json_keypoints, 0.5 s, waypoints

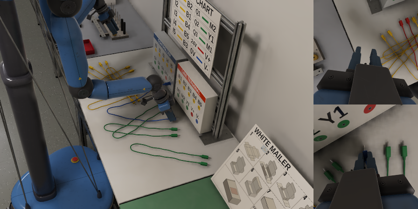R 507 -243 28, 40 -12 -91, -30 -95 -1, 11. L 425 367 176, 43 -26 -87, -52 -85 0, 26. Base. Camera -98 -1372 1182, 32 69 -65, 92 -38 5
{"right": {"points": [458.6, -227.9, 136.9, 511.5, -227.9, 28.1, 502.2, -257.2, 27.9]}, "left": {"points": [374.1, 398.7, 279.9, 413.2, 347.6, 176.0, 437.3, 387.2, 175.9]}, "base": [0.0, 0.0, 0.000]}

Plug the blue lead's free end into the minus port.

{"right": {"points": [460.8, -323.9, 192.8, 511.0, -316.6, 83.5, 510.0, -336.6, 83.6]}, "left": {"points": [373.9, 398.9, 279.9, 413.0, 347.8, 176.0, 437.1, 387.4, 176.0]}, "base": [0.2, 0.0, 0.000]}
